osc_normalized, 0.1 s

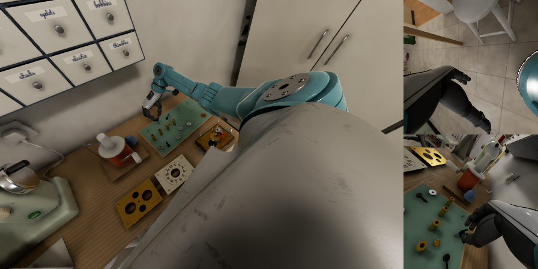R 565 -317 836, 0 0 -100, 35 94 0, 17, tips 15 31 124, 23 63 125, 6 63 125. L 103 306 611, -63 -10 -77, -52 -68 51, 96, tips 15 12 123, 21 -106 124, 4 -106 125. Base. Camera 104 -59 1362, 31 -46 -83, -83 -56 0

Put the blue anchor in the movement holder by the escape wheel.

[0.002, -0.003, -0.026, 0.000, 0.000, 0.000, 0.61, 0.000, 0.000, 0.000, 0.000, 0.000, 0.000, 0.000, 0.000, 0.000, 0.000, 0.000, 0.000, 0.000, 0.000, 0.000, -1.00, 0.000, 0.000, 0.000, 0.000, 0.000, 0.000, 0.000, 0.000, 0.000, 0.000, 0.000, 0.000]
